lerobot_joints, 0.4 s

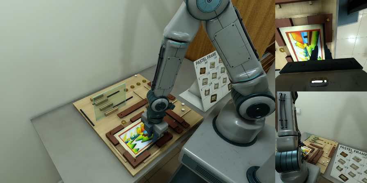R joints -32 33 5 140 -17 7 -30, 315 187 75, -1 0 -100, -99 13 1, 20. Torso joints 592. Base. Camera 61 612 731, 49 -60 -63, -75 -66 4
{"j1.pos": -31.9, "j2.pos": 32.9, "j3.pos": 4.5, "j4.pos": 140.3, "j5.pos": -17.5, "j6.pos": 7.5, "j7.pos": -29.6, "grip.pos": 18, "t1.pos": 592.0, "forward.pos": 0.0, "left.pos": 0.0, "turn_left.pos": 0.0}

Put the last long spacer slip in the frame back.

{"j1.pos": -10.7, "j2.pos": 32.1, "j3.pos": 12.0, "j4.pos": 131.4, "j5.pos": -20.0, "j6.pos": 18.4, "j7.pos": -43.1, "grip.pos": 18, "t1.pos": 592.0, "forward.pos": 0.0, "left.pos": 0.0, "turn_left.pos": 0.0}
